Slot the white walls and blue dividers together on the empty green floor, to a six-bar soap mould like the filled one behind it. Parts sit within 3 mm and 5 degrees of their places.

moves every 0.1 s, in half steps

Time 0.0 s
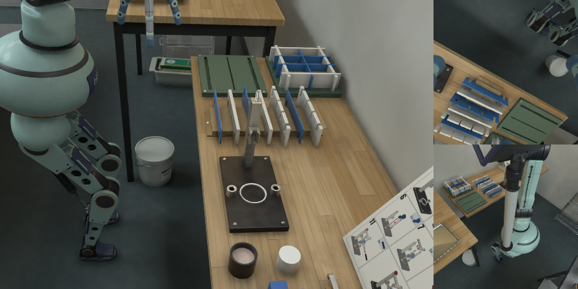C540 R462614495500600501486499599142t500418647i571541647m429541647e400517544

Rt500501500i499500500m501500500
R514512505500510500500t500512500i490494500m510494500
R534530512500524500500
R548540517500532500500t500510499i491495499m509495499
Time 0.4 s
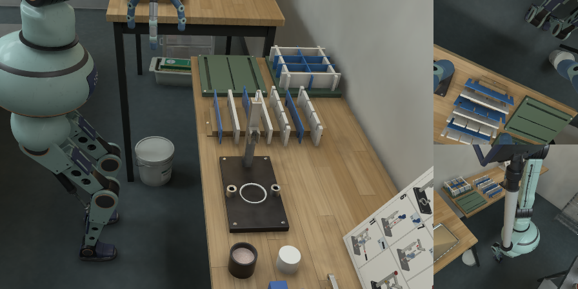C540 R467619497500600501498499600125t500429647i561535647m439535647e403518542

R550542517500534500500t500507499i491495499m509495499
R550542517499536498500t500506500i490495500m510495500
R550542517500536497500t500505500i490494500m510494500
R550544517500536497500t500506500i489494500m511494500
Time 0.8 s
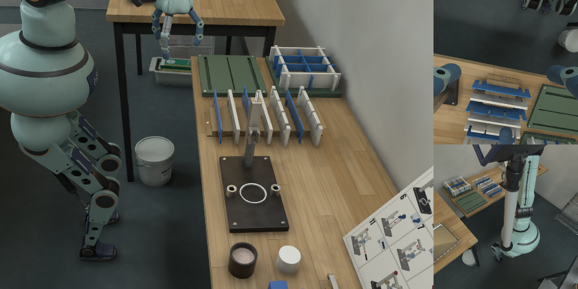C540 R478628500500600500525500597103t500437647i550529647m450529647e412520537

R552544516500536500500t500507500i490494500m510494500
R551542515500536500500t500508500i490494500m510494500
R551542515500536497500t500509500i490494500m510494500
R551540515500534497500t500509500i490494500m510494500
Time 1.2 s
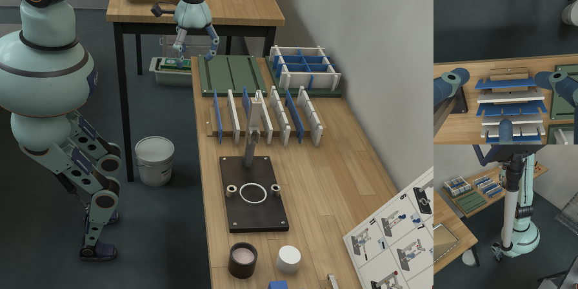C540 R489637504500600500550500586077t500447646i538522647m462522647e424524534

R551540515499534498500t500509500i490494500m510494500
R550542513500536500500t500511500i490494500m510494500
R552542513502536499500t500512500i489494500m511494500
R554540512500534497500t500512500i491495500m509495500
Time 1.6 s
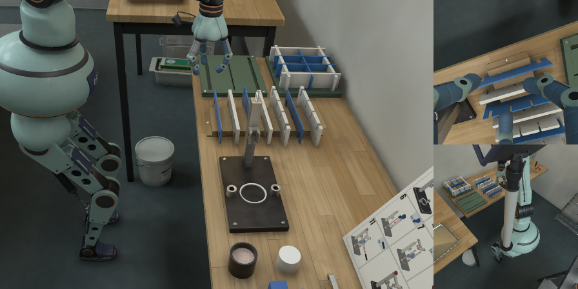C540 R501646507500600500571500570049t500461647i525515647m475515647e435531531

R553540511499534498500t500512500i495497500m505497500
R553540511500536500500t500512500i497498500m503498500
R553542511502536499500t500503499i495497498m505497498
R554542509500536497500t500510496i483490493m517490493
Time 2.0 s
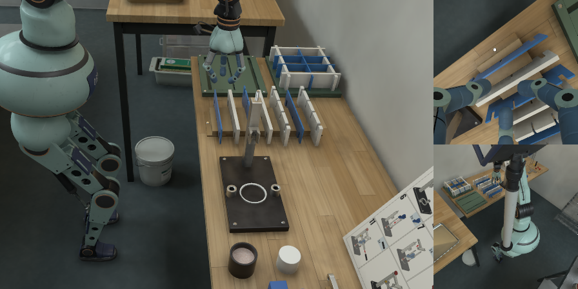C540 R512655509500600500587500549032t500472646i519511646m481511646e446539530

R554540509499536498500t500504499i496497498m504497498
R554540509499536498500t500511497i490494495m510494495
R553540508502534499500t500499503i509505504m491505504
R553538508502534499500t500497502
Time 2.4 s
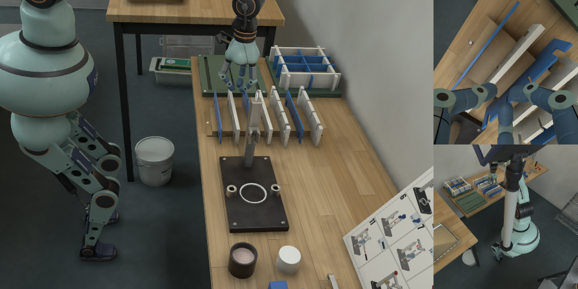C540 R524664511499600500597500524020t500479645i514508644m486508644e456549529

R553538508499534498500
R538528504499524498500
R516512501
hold
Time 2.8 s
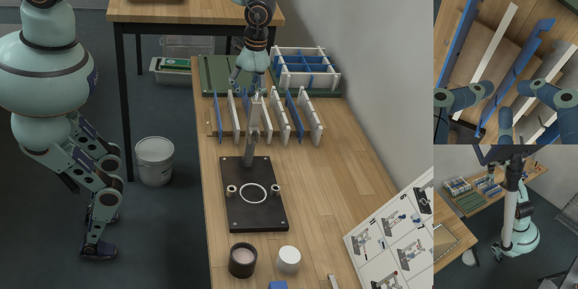C540 R531668512500600500600500510032t500476646i520512647m480512647e462557529

hold
R498500501500502500500
B505499500
B518497500
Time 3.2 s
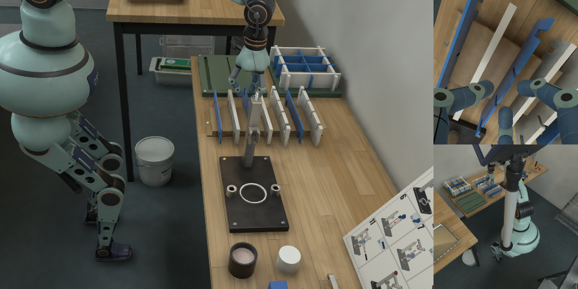C540 R531668512500600500600500509032t500476646i521512647m479512647e462556529

B533494500
B545492500
B550491500
B546491500
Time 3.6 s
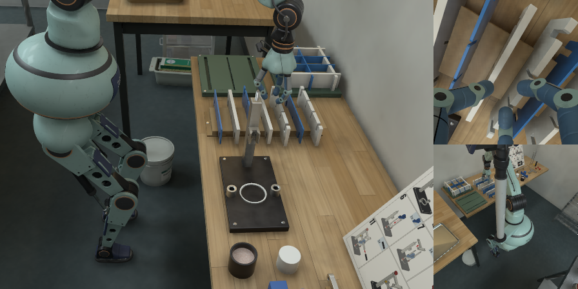C540 R552669511500600500600500509032t500476646i521512647m479512647e480556528

B536493500
B520496500
hold
hold
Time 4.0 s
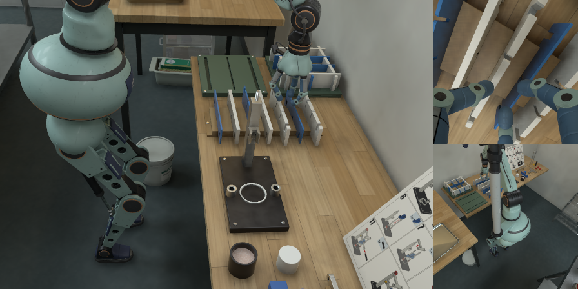C540 R559669510499600500600501509032t500476646i521512647m479512647e491556528

hold
hold
hold
hold
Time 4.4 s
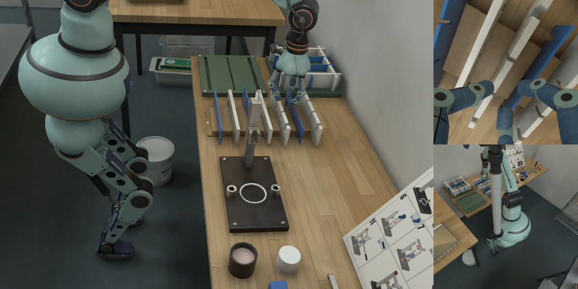C540 R559669510500600500600500509032t500476646i521512647m479512647e490556528

hold
R495514504t500504500i496498500m504498500
R493530508
R492540506t500504501
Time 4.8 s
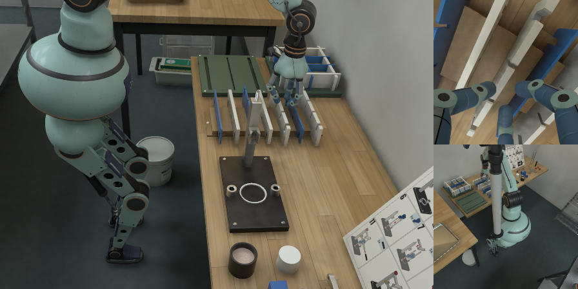C540 R558673511500600500600500509025t500479646i518510647m482510647e491557528

R494542502t500505499i493496497m507496497
R497534500t500501500i499499500m501499500
R497524500i501500500m499500500
R498510501
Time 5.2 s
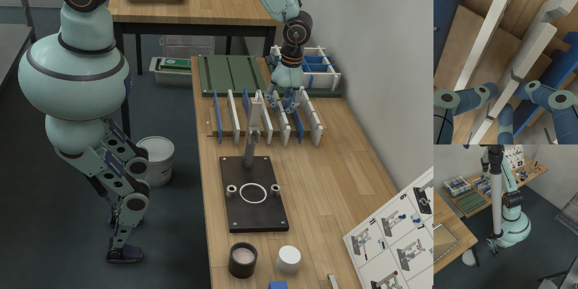C540 R557679511500600500600500509021t500481646i516509646m484509646e493561527

hold
R500500500
hold
Rt500505500i496498500m504498500
hold
Rt500505500i496498500m504498500
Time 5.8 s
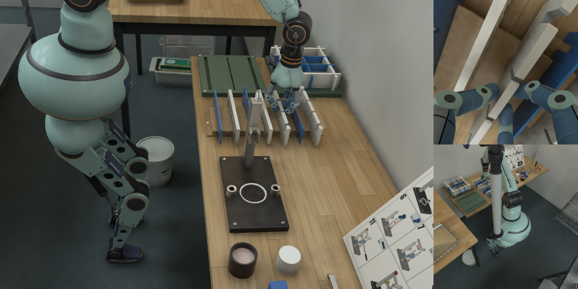C540 R557679511500600500600500509017t500484647i514508646m486508647e493561527

Rt500499500i500501500m504498500
Rt500499500i501500500m504497500
Rm505497500
Rm505497500
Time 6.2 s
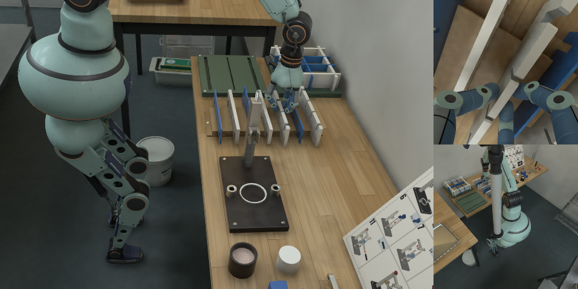C540 R557679511500600500600500509015t500483647i514508647m489507647e493561527

Rm505496499
Rm506496499
Rt500507497i494497497m507495495
Rt500517492i481489489m519488486
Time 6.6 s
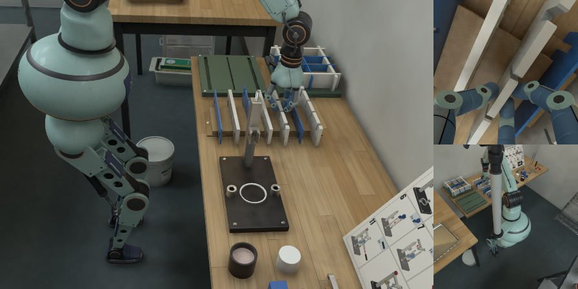C540 R557679511500600500600500509011t500483647i513508646m494506647e493561527

Rt500526485i472484479m527482475
R500494500t500527483i473484478m527481474
R500462500t500527483
R498428501m527481473
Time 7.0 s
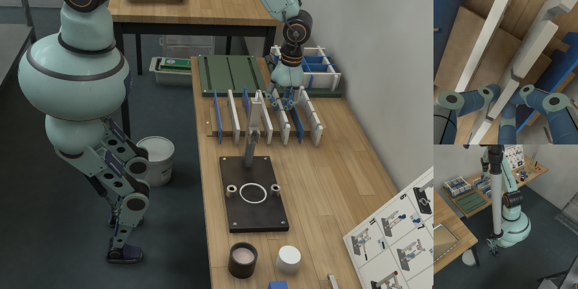C540 R557676511500600500600500509004t500485646i507505643m497505645e492559528

R493406508
R483410520
R462442546503498500500m527481474
R441476569
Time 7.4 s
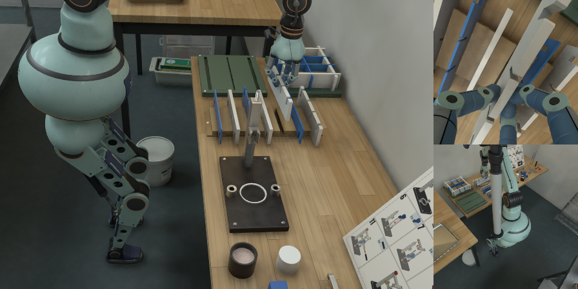C540 R553659516500600501600500509004t500486646i507505643m498505645e483547531

R433494580503500500500
R431498581504500502500
R429500583504500502500
R431500581506500501500
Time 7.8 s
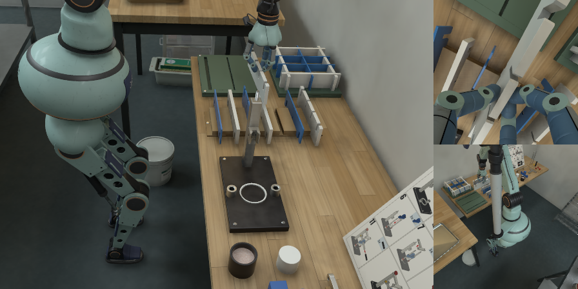C540 R538659534500600502600500509004t500486646i508505643m498505645e474538539

R431498581
R430498580504500502500
R430498580504500502500
R433500580506500501500
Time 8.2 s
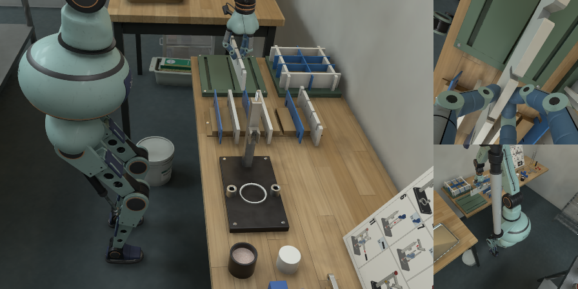C540 R522659552500600505600500509004t500486646i508505643m498505645e465531546

R431500581506500501500
R431502579504500502500
R435516576504500502500
R441534569506500501500
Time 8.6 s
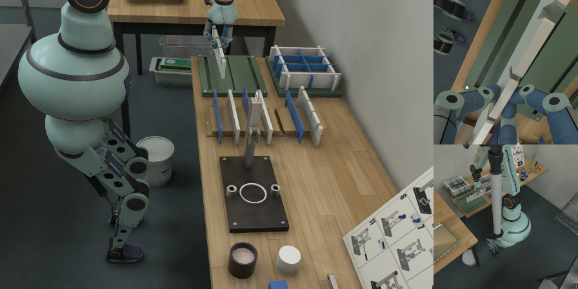C540 R507660569500600507600500509004t500486646i508505643m498505645e458528551

R463552545
R483558520504500502500
R495540506t500519488
R498516501
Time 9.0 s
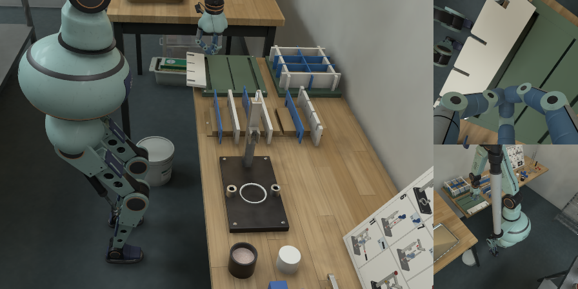C540 R502671575499600510600500509000t500492643i508501643m498502644e464532555

Rt500497504i501504504m499500503
Rt500498504
Rt500500502i499503503
Rt500505500i496500501
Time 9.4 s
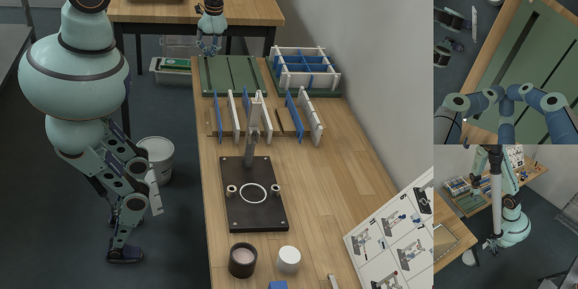C540 R502671575499599510600500509002t500490647i510505647m496504648e464532555

R500500500t500506500i495498500m501498499
Ri494497500
Rt500505497i493497496m506495496
Rt500504498i494497497m505496497
Rt500505498
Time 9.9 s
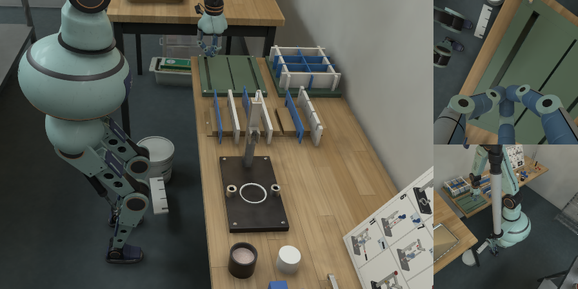C540 R502671575499599510600500509000t500493648i508504648m495504648e464532555

Rt500506497i493496496m506495496
Ri493497496 B498500503
Rt500505497 B492501514
B484501529
B476502543
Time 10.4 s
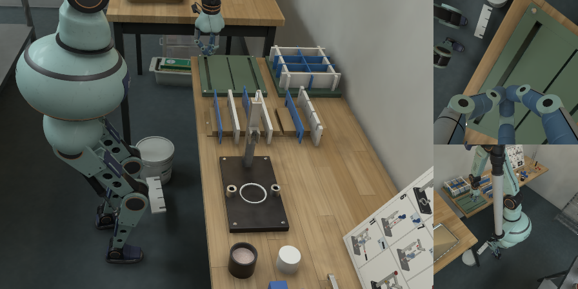C540 R498671579498599510599500513000t500493647i507504648m495504648e461532557

B470502554
B465502563
Ri494497496m505495496 B461501570
B460501572
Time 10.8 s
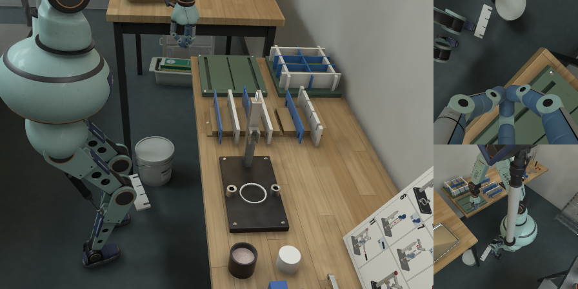C540 R475671590497600509595500531000t500493647i508504647m495504648e443532563

B460502572
Rm505496497 B462502568
Rt500504498 B467502561
B473501550
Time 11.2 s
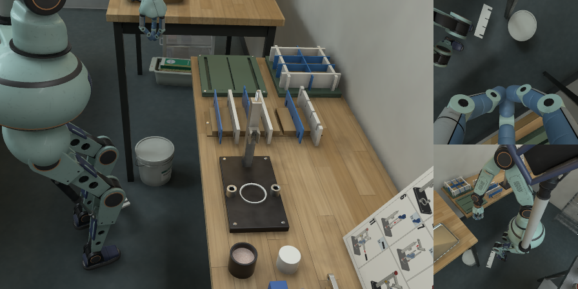C540 R447671598495600508587500550000t500493647i508504647m495505647e422532565

B480501537
B487501523
B495500509
Ri495496497
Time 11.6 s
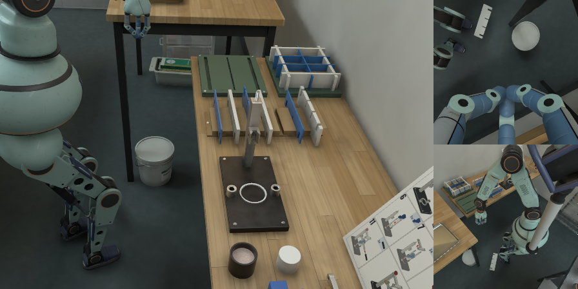C540 R436671599495600508582500557000t500493647i508504647m495505647e414532564

hold
hold
hold
Rt500504497
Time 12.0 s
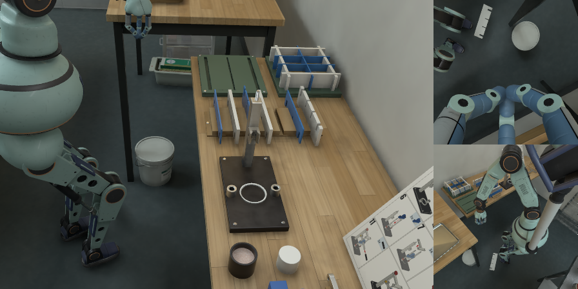C540 R437671600494599508582500557000t500493647i508503647m495505647e414532564

hold
hold
Rt500504498m504497497
hold
R504504495500494500500t500503498i496498497m503498497
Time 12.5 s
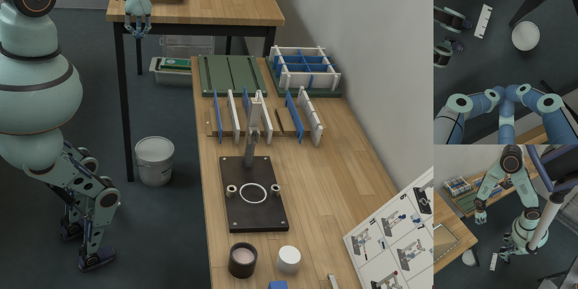C540 R437671600494599508582500557000t500492647i508503647m495504647e414532564

R517520472497474502500t500488502i509505501m490505502
R530536453492454503500t500468503i531518503m469517503
R537550443492446506500t500453500i538522501m458524501
R534560442493444508500i535521498m463521498
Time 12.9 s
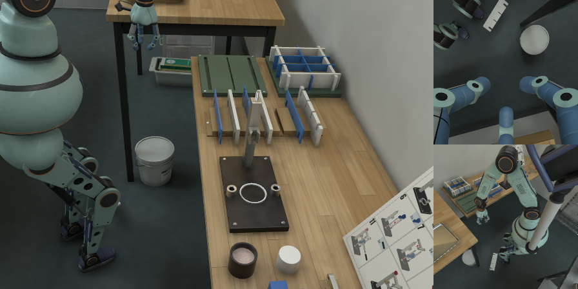C540 R442678591490599502563505578056t500462650i532517650m470518650e422537565

R529572451493442508500t500478497i520512497m478512497
R521582464495442506500
R513588480496444508500t500497499m497501499
R507590492497446510500
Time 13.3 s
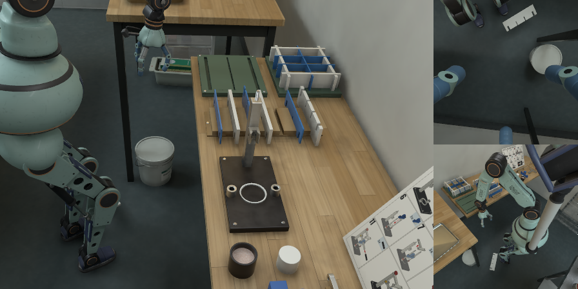C540 R447695583484599493524510596102t500441647i551528647m449530647e436551571

R503594498497444510500t500501500i499501499
R500594500500444510500i499501500
R498594501504446509500
R500592500506448508500
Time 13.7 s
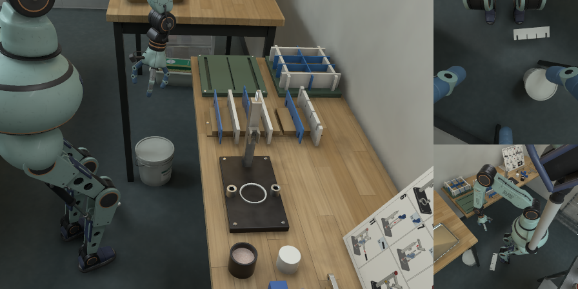C540 R447716582481597486482510598101t500442646i551529647m449529647e445570579

R500592500509446508500
R500592500510446507500
R500592500512446506500
R499594498512446506500
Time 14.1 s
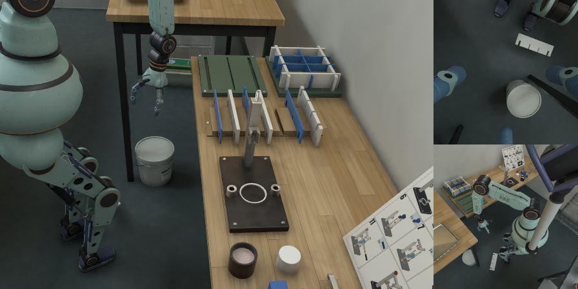C540 R447736582480597485444501583101t500442646i550530647m449529647e450590583

R499592498512446506500
R500592500514446505500
R500592500514446505500
R499594498512446503500
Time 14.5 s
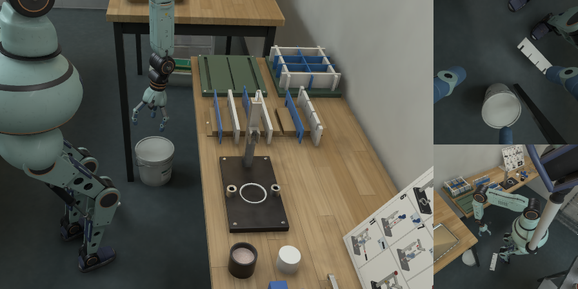C540 R447757582481597486416491553101t500442646i550530647m449529647e452610585

R500594500512446503500
R498592501512446503500
R499592498512446503500
R499590498511446502500
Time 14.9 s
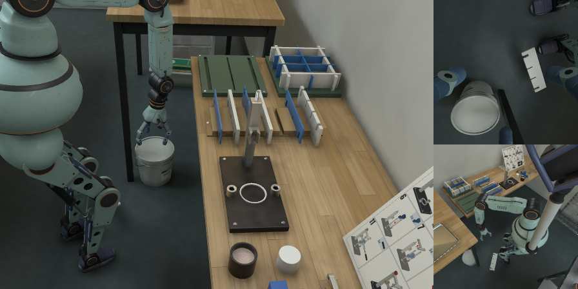C540 R447777582483598488402485514101t500442646i550530647m449529647e450630583

R500578500513446500500
R500562500511450502500
R500534500507470500500
hold
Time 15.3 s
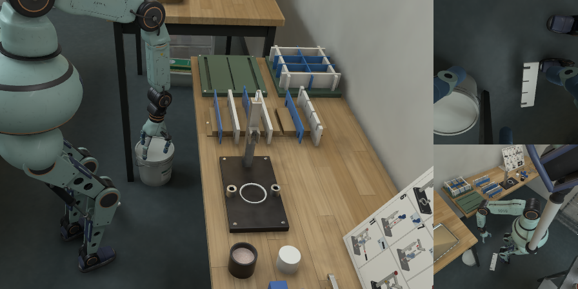C540 R447791582486598489403484480101t500442646i550530647m449529647e447643581

R500500500
hold
hold
R498500501 B500500499
R498500504 B500499497
